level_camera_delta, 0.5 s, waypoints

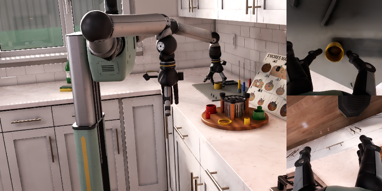R 75 380 1258, 0 100 0, 15 0 99, 126, tips 0 -75 145, 23 74 147, 0 74 147, -23 74 147. L 458 531 2191, 11 99 11, 58 3 -81, 65, tips 0 42 145, 23 -102 129, 0 -40 146, -23 -101 131. Base. Camera 573, -2 26 97, 100 7 0

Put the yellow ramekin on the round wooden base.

R500500499499500500500t500500500 L500499500500500500485t500492500i500500501m500510500r500497497 B500500500
